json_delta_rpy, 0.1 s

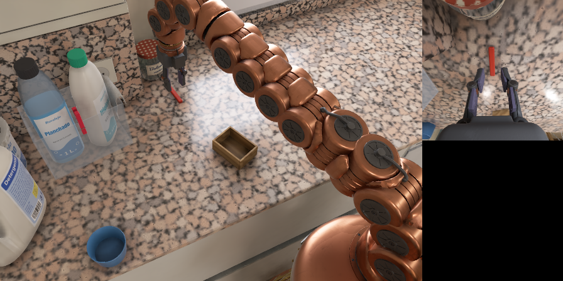R 732 233 58, 0 0 -100, 11 -99 0, 33. Camera -46 489 839, 55 -26 -79, -43 -90 1

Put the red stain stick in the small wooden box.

{"arm": {"position": {"x": 1.3, "y": 1.0, "z": -8.9}}}
